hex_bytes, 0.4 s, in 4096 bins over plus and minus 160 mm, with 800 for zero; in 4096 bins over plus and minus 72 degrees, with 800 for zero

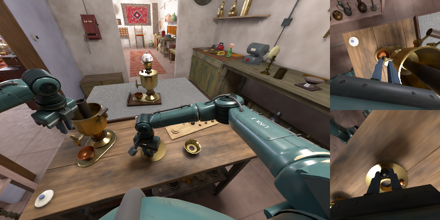R -81 510 301, 0 100 -1, -96 0 28, 25. L -396 331 303, -24 97 6, 21 -1 98, 15. Base. Head -14 38. Camera 552, 0 62 79, 100 0 0

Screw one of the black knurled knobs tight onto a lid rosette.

7FF8017B58037FA805FFF800800800800800800DD7800800800800800
